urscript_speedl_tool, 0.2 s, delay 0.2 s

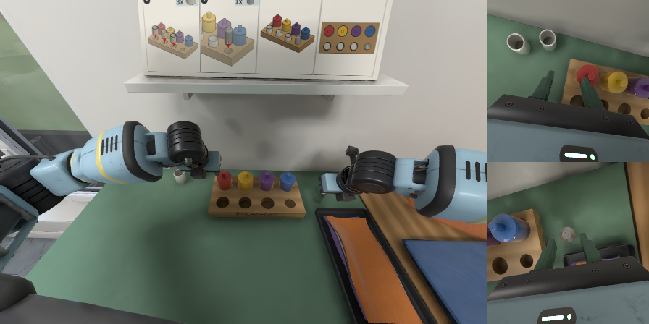R 273 426 334, 1 88 47, 100 0 -3, 46. L -119 384 378, 1 88 47, 100 0 -3, 51. Base. Head 8 42. Camera 506, 0 67 74, 100 0 0

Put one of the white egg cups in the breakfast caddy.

speedl(in_tool([0.000, 0.000, 0.000, 0.00, 0.00, 0.00]), a=5) # right
rq_move(149) # right
speedl(in_tool([0.062, -0.107, 0.094, 0.00, 0.00, 0.00]), a=5) # left
rq_move(136) # left
set_base([0.000, 0.000, 0.00])
set_head([0.00, 0.00])
